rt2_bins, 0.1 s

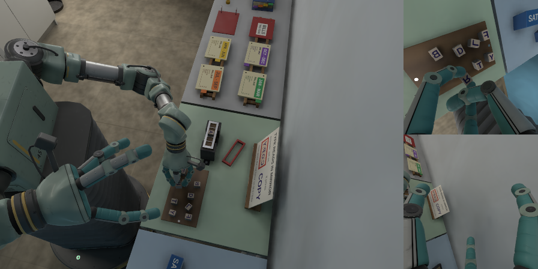R 431 -220 528, 88 43 -20, 47 -82 32, 142, tips 0 -82 147, 71 41 147, -71 41 147. L 466 -78 74, -3 -46 -89, -8 -89 46, 29, tips 0 -28 102, 17 -9 146, -17 -9 147. Camera 526 -412 959, 3 51 -86, 100 -6 0

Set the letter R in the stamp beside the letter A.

0 128 128 128 128 128 128 0 128 128 128 128 128 128 128 128 128 132 133 134 132 128 155 231 128 128 128 128 128 128 128 128 128
